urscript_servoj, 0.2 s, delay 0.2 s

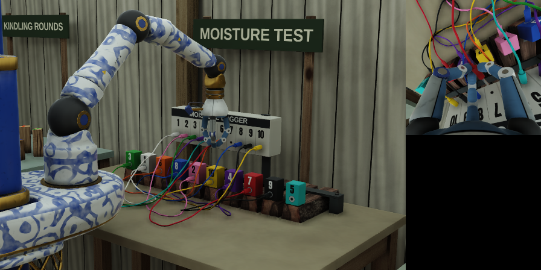R joints -6 40 -18 80 13 61 -44, 601 -50 986, 1 0 -100, 86 50 1, 9, tips 0 -11 145, 14 9 146, -10 2 143. Torso joints 564. Base. Camera -895 -1265 1364, 75 64 -18, 65 -76 1
servoj([-0.1112, 0.6972, -0.3143, 1.4035, 0.2274, 1.0641, -0.7693])
rq_move(238)
set_thumb([0.000, -0.011, 0.145])
set_index([0.014, 0.009, 0.146])
set_middle([-0.010, 0.002, 0.143])
set_torso([0.564])
set_base([0.000, 0.000, 0.0000])

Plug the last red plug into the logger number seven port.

servoj([-0.1014, 0.7460, -0.3167, 1.3367, 0.2403, 1.0746, -0.7327])
rq_move(255)
set_thumb([0.000, -0.005, 0.142])
set_index([0.000, 0.000, 0.138])
set_middle([-0.001, 0.001, 0.139])
